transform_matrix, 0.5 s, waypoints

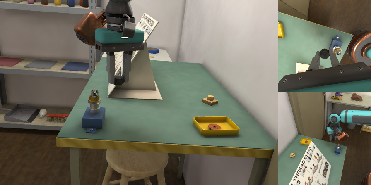R 761 0 136, 1 0 -100, -84 -54 -1, 29. Camera 832 -602 335, -2 93 -36, 100 5 7
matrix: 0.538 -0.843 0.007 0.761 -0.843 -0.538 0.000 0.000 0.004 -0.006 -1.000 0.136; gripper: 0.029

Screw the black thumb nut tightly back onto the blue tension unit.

matrix: 0.968 -0.250 0.005 0.703 -0.250 -0.968 0.007 0.000 0.003 -0.008 -1.000 0.131; gripper: 0.000
